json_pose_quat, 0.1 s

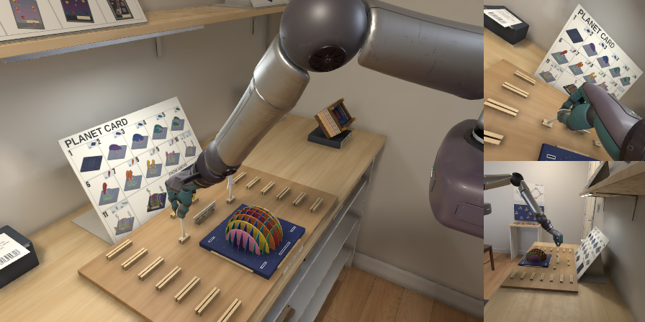R 653 153 111, 10 0 -99, 99 -12 10, 0, tips 15 40 124, 17 53 125, 6 44 72, -10 40 64, -21 39 58. Base. Camera 151 656 632, 48 -74 -48, -84 -55 1
{"arm": {"position": [0.653, 0.153, 0.111], "rotation": [0.035, 0.747, 0.663, 0.036], "gripper": 0.000, "thumb": [0.015, 0.040, 0.124], "index": [0.017, 0.053, 0.125], "middle": [0.006, 0.044, 0.072], "ring": [-0.010, 0.040, 0.064], "little": [-0.021, 0.039, 0.058]}, "base": [0.000, 0.000, 0.000]}

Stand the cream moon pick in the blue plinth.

{"arm": {"position": [0.653, 0.153, 0.116], "rotation": [0.035, 0.747, 0.663, 0.037], "thumb": [0.016, 0.050, 0.122], "index": [0.018, 0.045, 0.123], "middle": [0.006, 0.044, 0.069], "ring": [-0.010, 0.040, 0.061], "little": [-0.021, 0.039, 0.056]}}
